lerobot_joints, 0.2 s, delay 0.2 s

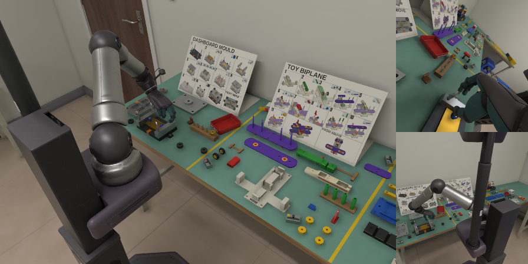R joints -52 63 -12 70 -17 76 141, 476 283 84, -1 -4 -100, 3 -100 4, 34, tips 15 23 125, 23 72 126, 7 72 125, -10 43 57, -22 42 51. Torso joints 751. Base. Camera -234 -682 941, 53 57 -63, 69 -72 -8
{"j1.pos": -52.1, "j2.pos": 63.4, "j3.pos": -11.9, "j4.pos": 70.3, "j5.pos": -17.3, "j6.pos": 76.0, "j7.pos": 141.0, "grip.pos": 36, "thumb_x.pos": 14.9, "thumb_y.pos": 23.1, "thumb_z.pos": 124.6, "index_x.pos": 23.4, "index_y.pos": 72.3, "index_z.pos": 125.8, "middle_x.pos": 6.5, "middle_y.pos": 72.4, "middle_z.pos": 125.4, "ring_x.pos": -10.0, "ring_y.pos": 42.7, "ring_z.pos": 56.6, "little_x.pos": -21.9, "little_y.pos": 41.6, "little_z.pos": 51.5, "t1.pos": 750.7, "forward.pos": 0.0, "left.pos": 0.0, "turn_left.pos": 0.0}

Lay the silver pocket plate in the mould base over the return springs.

{"j1.pos": -53.9, "j2.pos": 54.2, "j3.pos": -11.1, "j4.pos": 76.3, "j5.pos": -18.3, "j6.pos": 79.7, "j7.pos": 141.4, "grip.pos": 81, "thumb_x.pos": 14.9, "thumb_y.pos": 0.5, "thumb_z.pos": 124.4, "index_x.pos": 23.4, "index_y.pos": 93.1, "index_z.pos": 125.6, "middle_x.pos": 6.5, "middle_y.pos": 93.5, "middle_z.pos": 125.2, "ring_x.pos": -10.0, "ring_y.pos": 40.7, "ring_z.pos": 62.6, "little_x.pos": -21.7, "little_y.pos": 39.8, "little_z.pos": 56.5, "t1.pos": 751.4, "forward.pos": 0.0, "left.pos": -0.1, "turn_left.pos": 0.0}
